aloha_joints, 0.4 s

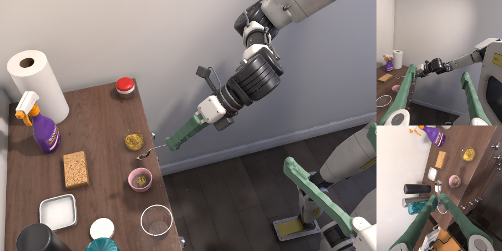R joints 55 21 -60 114 17 -91 -73, 614 -104 229, 74 0 -67, -59 -47 -66, 7. L joints 49 60 -20 127 -39 32 -99, 427 143 484, 5 -100 -7, -99 -6 14, 124. Torso joints 536. Camera 706 338 905, -16 -57 -80, -96 28 0
[0.859, 1.044, -0.355, 2.216, -0.685, 0.560, -1.724, 1.00, 0.962, 0.364, -1.043, 1.988, 0.304, -1.581, -1.278, 0.06, 0.536]

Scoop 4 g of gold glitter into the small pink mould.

[0.859, 1.043, -0.355, 2.215, -0.685, 0.560, -1.725, 1.00, 0.882, 0.231, -0.722, 1.885, 0.163, -1.792, -1.758, 0.00, 0.536]
